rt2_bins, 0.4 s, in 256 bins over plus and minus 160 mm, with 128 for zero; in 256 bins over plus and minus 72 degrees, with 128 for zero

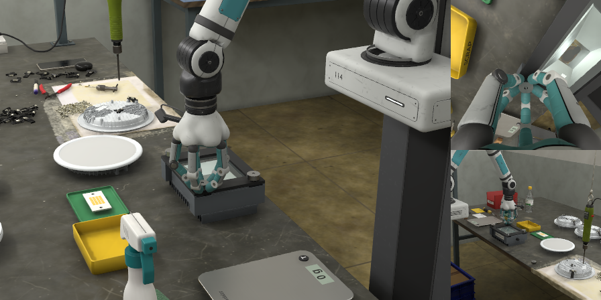R 514 -1 87, 0 0 -100, -89 46 0, 21, tips 0 -18 145, 18 -5 146, 10 16 146, -11 15 146, -17 -5 146. Camera 1080 1187 716, -42 -82 -39, -89 46 0

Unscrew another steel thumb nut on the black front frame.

0 128 128 128 128 128 126 223 128 122 131 138 126 133 135 135 133 121 136 134 119 122 133
